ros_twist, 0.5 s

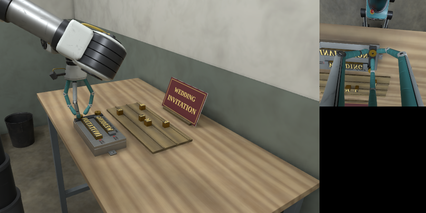R 342 -24 68, 0 0 -100, 43 90 0, 30, tips 0 -22 200, 19 10 200, -19 11 199. Base. Camera 78 -1002 529, 51 76 -40, 84 -54 3

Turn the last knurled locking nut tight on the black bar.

twist: {linear: {x: 0.000, y: 0.000, z: -0.016}, angular: {x: 0.00, y: 0.00, z: 0.00}}
gripper: {position: 0.030}
thumb: {thumb_x: 0.000, thumb_y: 0.000, thumb_z: 0.000}
index: {index_x: 0.000, index_y: 0.000, index_z: 0.000}
middle: {middle_x: 0.000, middle_y: 0.000, middle_z: 0.000}
cmd_vel: {linear: {x: 0.000, y: 0.000}, angular: {z: 0.000}}
